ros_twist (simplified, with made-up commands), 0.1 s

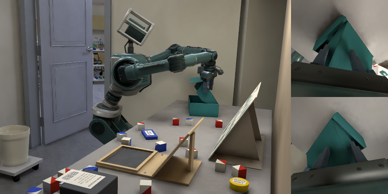R 513 -69 923, 1 22 -98, -56 -80 -19, 56. L 510 136 925, 1 -22 -98, 59 -79 18, 55. Base. Camera 351 -1867 1218, -12 97 -19, 99 12 3

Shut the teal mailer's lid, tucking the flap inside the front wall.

right_twist: {linear: {x: -0.026, y: -0.024, z: -0.068}, angular: {x: -0.40, y: 0.02, z: 0.01}}
right_gripper: {position: 0.055}
left_twist: {linear: {x: -0.033, y: 0.034, z: -0.063}, angular: {x: 0.38, y: 0.00, z: 0.01}}
left_gripper: {position: 0.053}
cmd_vel: {linear: {x: 0.000, y: 0.000}, angular: {z: 0.00}}
